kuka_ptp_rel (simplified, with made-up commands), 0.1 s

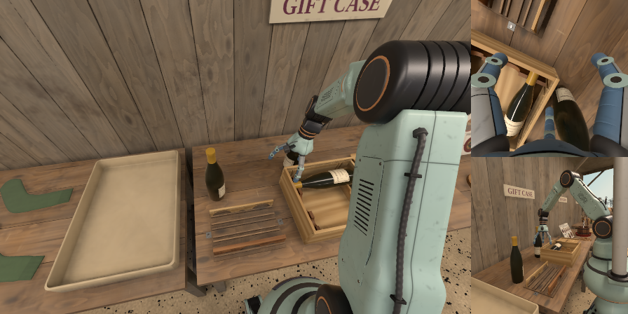R joints 18 31 100 15 54 -25, 467 -104 983, -7 22 -97, 100 -5 -8, 140, tips 0 -78 147, 68 39 147, -68 39 146. Torso joints 314. Base. Camera 46 196 1563, 65 -12 -75, -18 -98 0

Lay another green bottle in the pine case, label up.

PTP_REL {A1 -0.71, A2 1.85, A3 -2.88, A4 2.04, A5 3.95, A6 -1.23}
GRIP(140.6)
